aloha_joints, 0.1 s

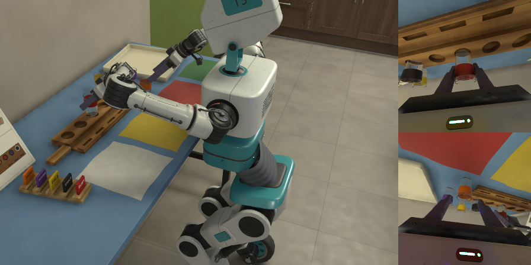R joints 135 62 -121 137 -111 62 -110, 478 -199 114, 69 15 -71, -21 98 0, 84. L joints 114 25 -114 99 64 -59 81, 633 78 75, 71 -6 -71, 9 100 0, 54. Torso joints 215. Base. Camera -295 1360 961, 28 -79 -55, -93 -36 4
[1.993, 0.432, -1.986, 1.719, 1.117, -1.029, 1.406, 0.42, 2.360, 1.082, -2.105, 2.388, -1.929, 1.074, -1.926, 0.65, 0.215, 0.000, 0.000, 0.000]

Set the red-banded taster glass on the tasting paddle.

[1.982, 0.432, -1.989, 1.719, 1.104, -1.026, 1.414, 0.34, 2.360, 1.082, -2.105, 2.388, -1.930, 1.074, -1.926, 0.65, 0.215, 0.000, 0.000, 0.000]
